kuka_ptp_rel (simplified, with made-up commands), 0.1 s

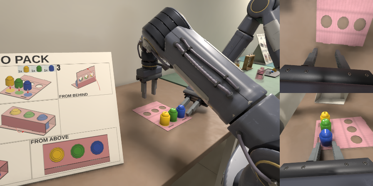R joints 6 36 -9 121 65 53 26, 397 -78 16, 10 87 -48, 99 -11 0, 30. L joints -17 65 27 54 -39 78 37, 570 -61 44, -1 -6 -100, 12 99 -6, 48. Torso joints 429. Base. Camera 103 547 356, 60 -70 -38, -75 -66 4

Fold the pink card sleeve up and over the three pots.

L: PTP_REL {A1 -0.73, A2 0.76, A3 -0.39, A4 -1.22, A5 -0.69, A6 0.92, A7 -1.36}
